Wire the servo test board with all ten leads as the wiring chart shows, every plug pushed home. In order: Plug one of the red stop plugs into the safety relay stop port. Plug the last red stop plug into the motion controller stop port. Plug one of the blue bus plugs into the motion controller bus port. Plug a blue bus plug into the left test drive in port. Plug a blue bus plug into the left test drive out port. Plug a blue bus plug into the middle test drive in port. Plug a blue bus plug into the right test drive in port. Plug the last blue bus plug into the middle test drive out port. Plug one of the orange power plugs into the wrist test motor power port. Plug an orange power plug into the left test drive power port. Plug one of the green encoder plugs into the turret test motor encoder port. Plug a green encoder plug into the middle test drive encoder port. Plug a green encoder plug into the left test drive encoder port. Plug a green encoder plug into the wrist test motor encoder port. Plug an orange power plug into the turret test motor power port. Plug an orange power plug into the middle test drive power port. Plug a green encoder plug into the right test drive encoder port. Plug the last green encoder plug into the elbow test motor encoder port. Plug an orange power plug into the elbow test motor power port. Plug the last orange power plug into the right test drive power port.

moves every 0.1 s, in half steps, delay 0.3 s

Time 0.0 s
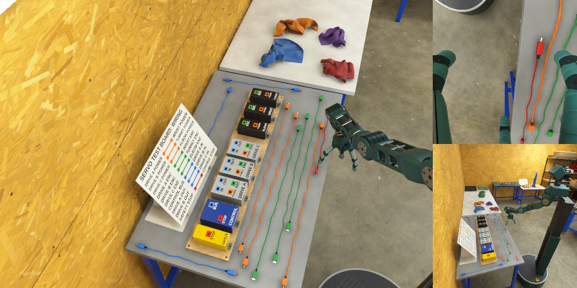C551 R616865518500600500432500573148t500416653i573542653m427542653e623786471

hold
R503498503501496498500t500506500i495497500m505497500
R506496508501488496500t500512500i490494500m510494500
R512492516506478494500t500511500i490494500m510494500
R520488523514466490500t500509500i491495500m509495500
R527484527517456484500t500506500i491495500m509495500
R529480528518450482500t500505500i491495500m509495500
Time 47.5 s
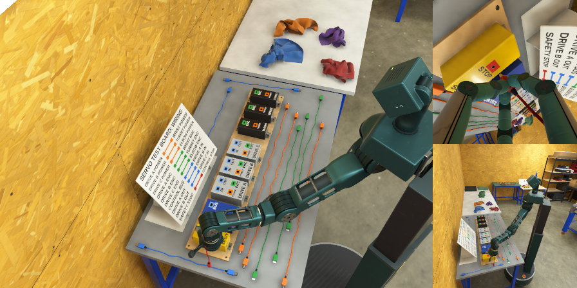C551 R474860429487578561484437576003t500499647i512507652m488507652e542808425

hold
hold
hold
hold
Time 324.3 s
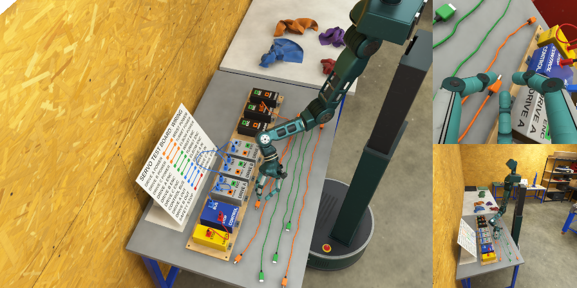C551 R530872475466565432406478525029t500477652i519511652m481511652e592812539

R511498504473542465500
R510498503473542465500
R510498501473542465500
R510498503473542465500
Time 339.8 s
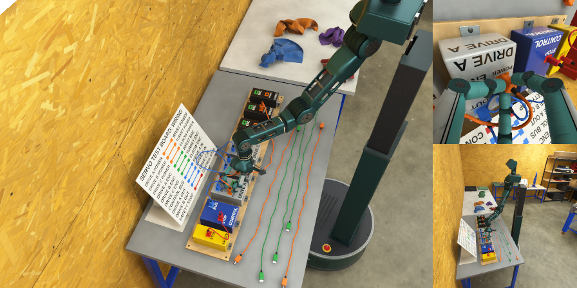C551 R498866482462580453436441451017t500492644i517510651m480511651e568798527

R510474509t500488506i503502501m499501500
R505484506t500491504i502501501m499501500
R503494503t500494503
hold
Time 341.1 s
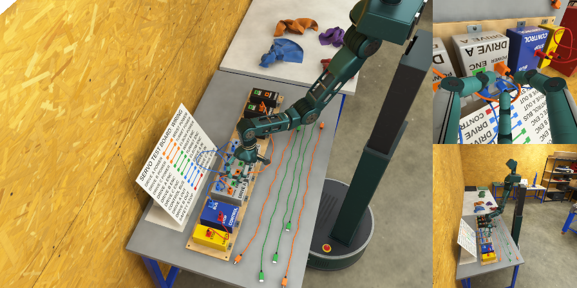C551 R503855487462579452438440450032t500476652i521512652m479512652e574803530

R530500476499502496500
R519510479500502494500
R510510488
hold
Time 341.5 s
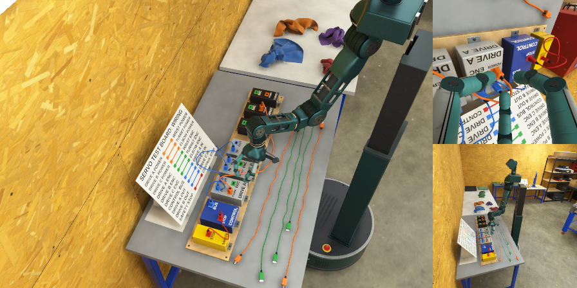C551 R511850484461579452438439450032t500476652i521512652m479512652e581806531

hold
hold
B498500504
B492500515
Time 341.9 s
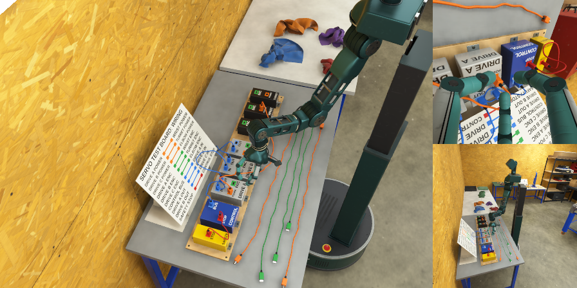C551 R513851482462580453437440451032t500476652i521512652m479512652e582806530

B485500532
R504498495 B477499547
B471499558
R508498494 B467498564
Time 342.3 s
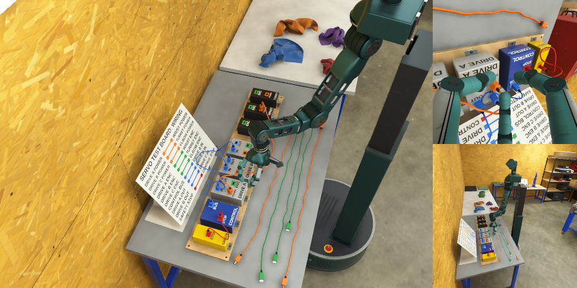C551 R518851475465579450439440448032t500476652i521512652m479512652e585806526

B466498568
B467498567
B471498559
B476499549
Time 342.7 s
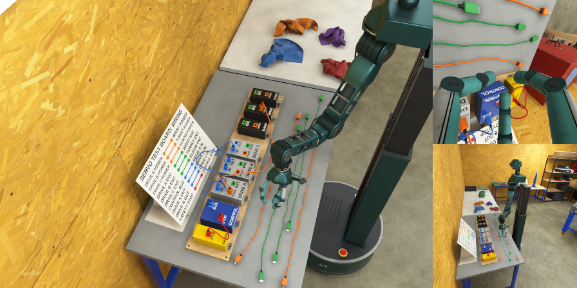C551 R541851450473580446448441438032t500476652i521512652m479512652e595806514

B483499535
B491500519
R495500503
R493500504
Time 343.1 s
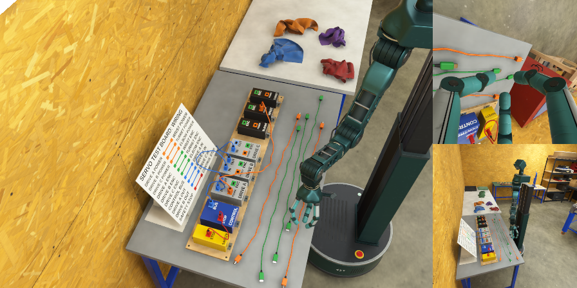C551 R567851431482580442459440431032t500476652i521512652m479512652e611806502

hold
hold
R502500499
hold
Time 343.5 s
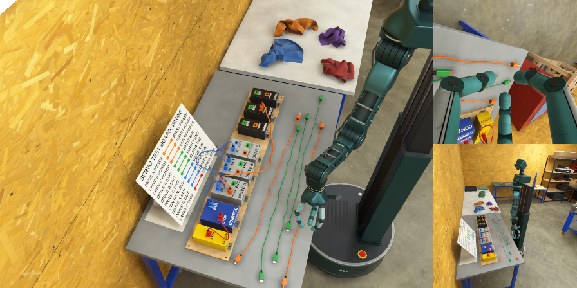C551 R569851429483580442460440430032t500476652i521512652m479512652e614806500

hold
hold
R499502504
R498506514503498503500
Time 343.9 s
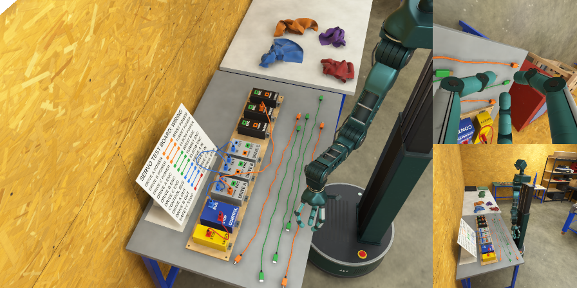C551 R570851429484580442461440430032t500476652i521512652m479512652e614806500

R499510529506494508500
R498518554511488512500
R495526578516484515500
R494532596521482519500
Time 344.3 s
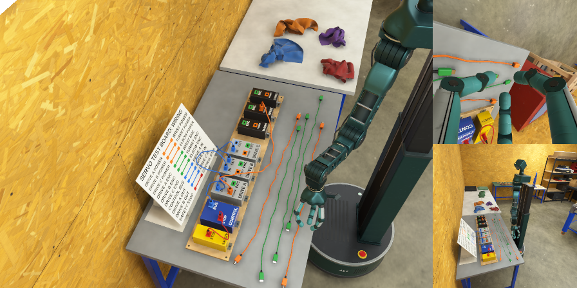C551 R569852431483580443462441429032t500476652i521512652m479512652e614807500

R495532607525480520500
R495532613530480518500
R497528614532482512500
R499526613535484509500
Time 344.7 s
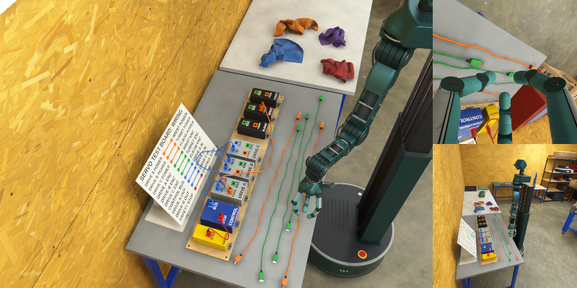C551 R568858448480585451479447418032t500476652i521512652m479512652e619811508

R499524615536486507500
R499520615537490503500
R500518615538492499500
R503516614539494495500
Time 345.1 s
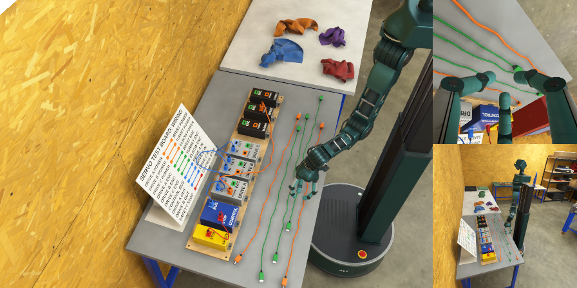C551 R567864473478592468494466406032t500476652i521512652m479512652e626814518

R505516614540496493500
R507514615541500489500
R507512615540504487500
R509510616540510487500
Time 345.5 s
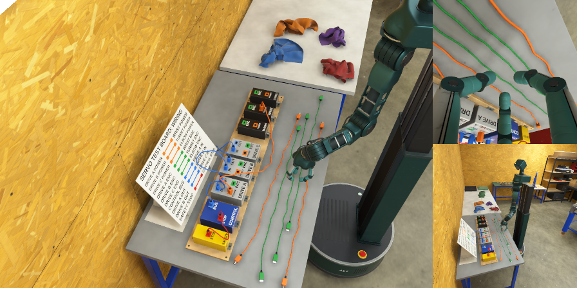C551 R567868498481598493500493400032t500476652i521512652m479512652e631816523

R509510614540514487500
R513510615542518486500
R516512613543520484500
R518514612540524485500
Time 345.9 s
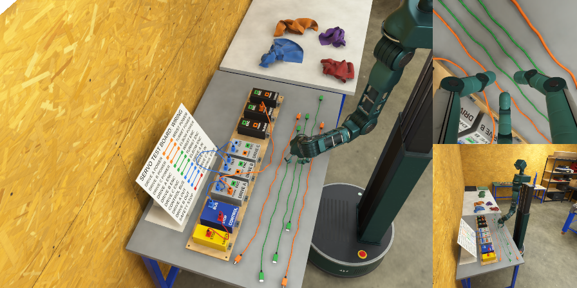C551 R569870524490597521497521402032t500476652i521512652m479512652e632816526

R519516610540528487500
R521518603537526488500
R519522594532524491500
R518522579527520494500
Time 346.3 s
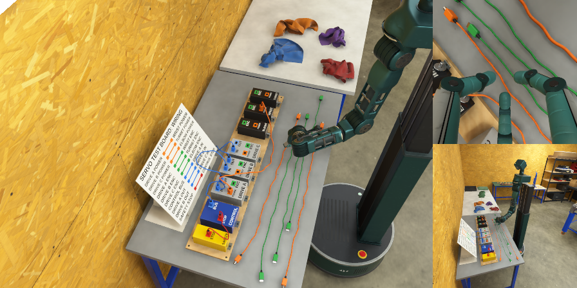C551 R573872549506587548486549414032t500476652i521512652m479512652e629815526

R515520559521514494500
R511516539514508496500
R508510523509506499500
R503504509
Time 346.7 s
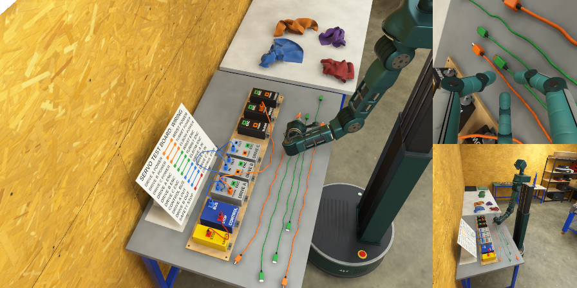C551 R578876568521574564478567429032t500476652i521512652m479512652e620814527

hold
R500500500
hold
R499502502
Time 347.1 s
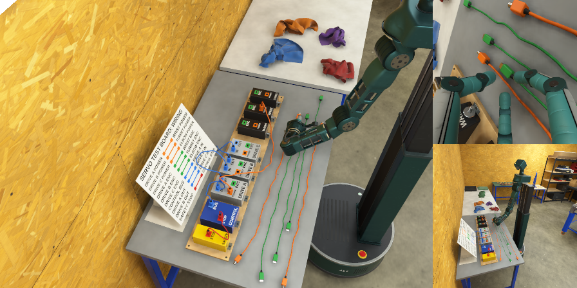C551 R579878572524570567476571434032t500476652i521512652m479512652e615812528

R502506507
R506510514
R509516524499498502500
R512520529
R511522526
R507520519
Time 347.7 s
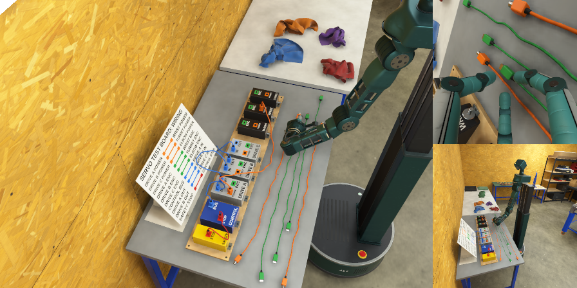C551 R580879574524571567476571434032t500476652i521512652m479512652e615812528

R508514509
R510508501
R514504496
R516504496m500500501
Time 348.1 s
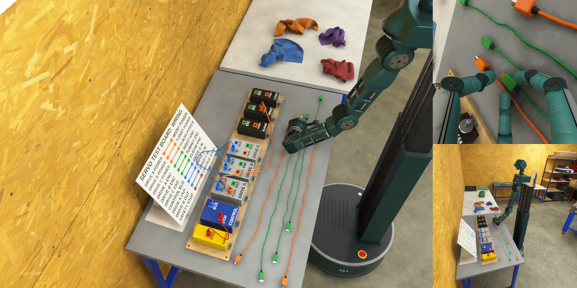C551 R582884579523571567476571433032t500476652i521512652m479512652e614812530

R513504498
R509502499
R502500499
R496496499
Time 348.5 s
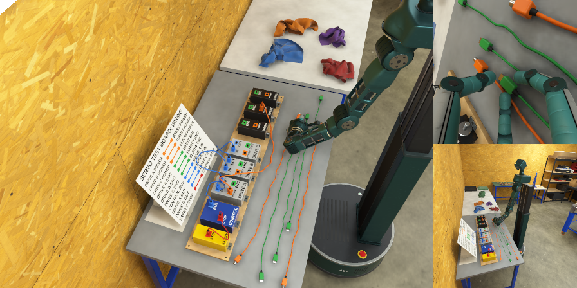C551 R583884579522571567476571434032t500476652i521512652m479512652e616813530

R492486491
R487478481
R490480478
R493484481
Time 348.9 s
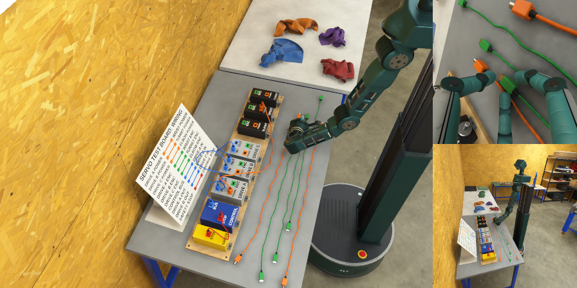C551 R583884579523571567476571433032t500476652i521512652m479512653e616813530

R497490489
hold
hold
hold
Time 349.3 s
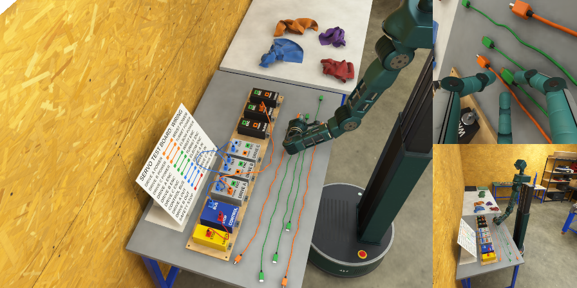C551 R581880575523571567476571433032t500476652i521512652m479512653e617813529

R501504504
R501508509
R502514515500498500500
R503516518
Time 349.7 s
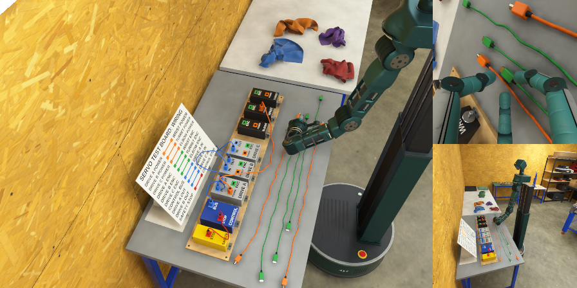C551 R581880575523571567476571433032t500476652i521512652m479512653e617813529

R505518518
R504518514
R503514509
R503508505t500502500i498499500m503498500
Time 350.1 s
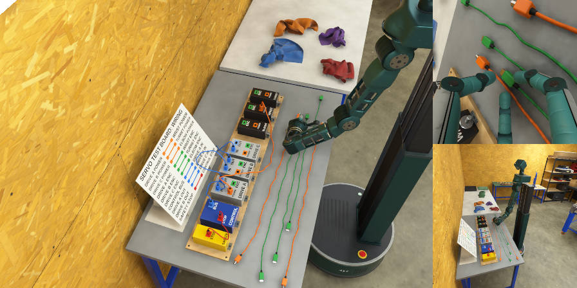C551 R582883578523571567477571433032t500476652i521512652m479512653e616813529

R503508503t500505500i496498500m503498500
R503508503m503498501
R506510502t500501499i498499499m501500500
R508510502t500506497i491495496m508496497
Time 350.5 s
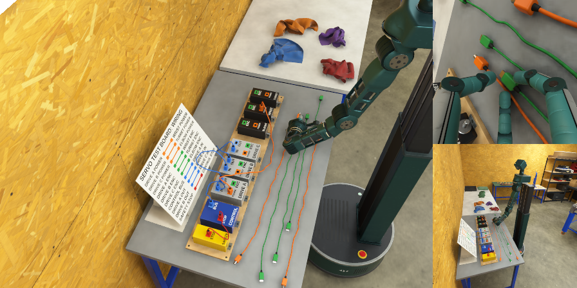C551 R581885579522571567476571433029t500477652i520511652m482511652e614812530

Rt500512495i484491492m514492493
Rt500512495i484491491m515491492
Rt500509496i482490490m516491491
Rt500506497i481489489m518490490
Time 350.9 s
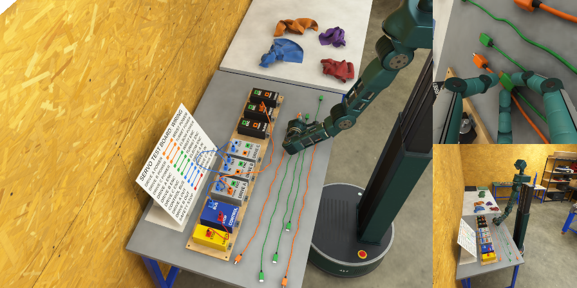C551 R581885580521571567476571433016t500486649i515509651m486508650e612812530

Ri480489489m518489490
hold
Rt500501500i480488488m519489490
hold
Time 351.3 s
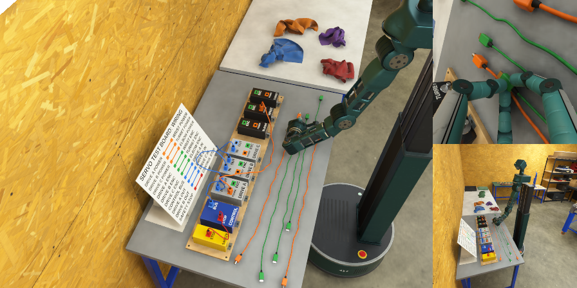C551 R581886580522571567476571433009t500495645i515509651m486508650e612812530

Rt500501500
Ri479488488m520489489
Rt500501500
hold
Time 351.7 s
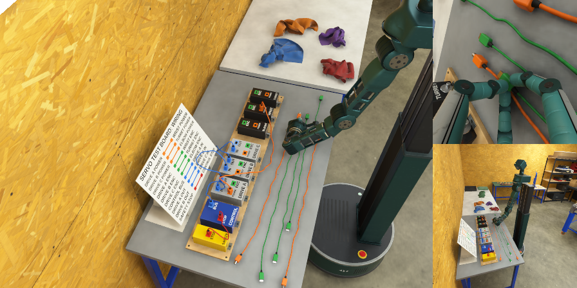C551 R581885580522571567476571433008t500497645i515509651m486508650e612812530

hold
Rt500501500
Ri478488487m520488489
hold
Rm521488488
Ri478487487
Rt500501500
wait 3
Rm521488488
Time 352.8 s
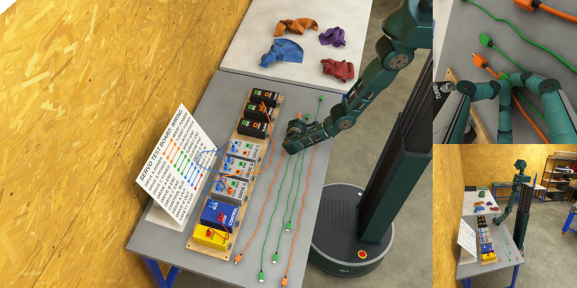C551 R581885579522571567476571433006t500499645i515509652m487508651e612812530

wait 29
R508500500
R507490498
R504476493i477487486
R499462489m521488487
R497458489
R495460488
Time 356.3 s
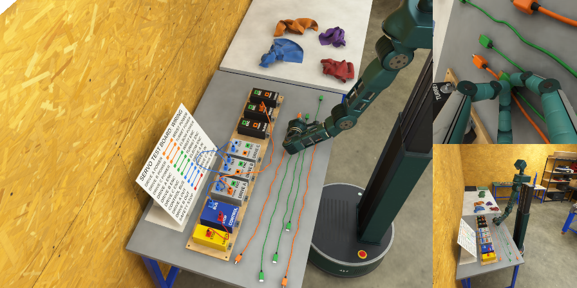C551 R582885579522571567477570433006t500499645i515509652m487508651e614812530

R497470491
R497480495
R499490498
hold
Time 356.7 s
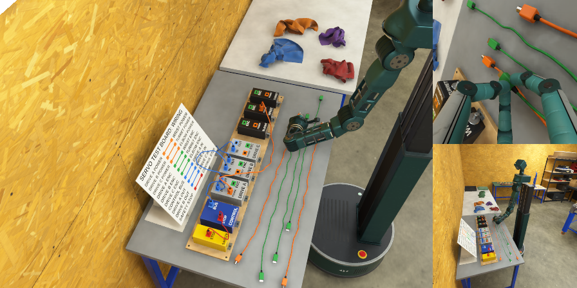C551 R581876577522571567477570433006t500499645i515509652m487508651e621814529

hold
hold
hold
hold
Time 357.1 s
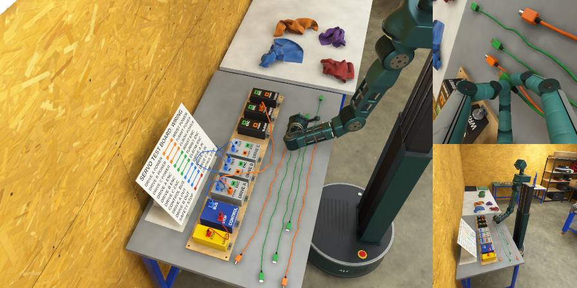C551 R581874576523571567477571433006t500499645i515509652m487508651e622814529

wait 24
R502486507502500499500
R504470514505502497500
R508446523511504497500
R510426530515506498500
R512410537520508498500
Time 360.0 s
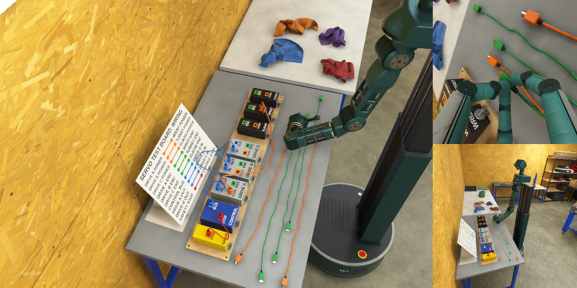C551 R581872577523570568477571434006t500499645i515509652m487508651e622814529

R514400542521510498500
R516396545523512499500
R513394546523514501500
R511394545525516501500
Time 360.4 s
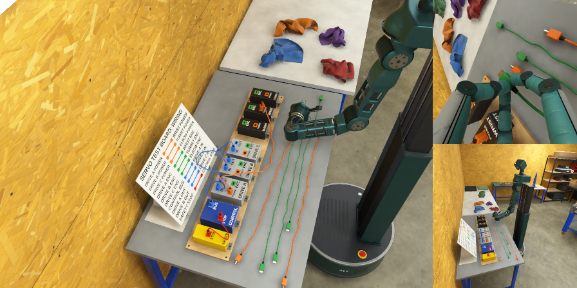C551 R583855584527562574475579443006t500499645i515509652m487508651e626815530

R512394543526518504500
R514394544525518506500
R513396546525518506500
R513396546525518506500
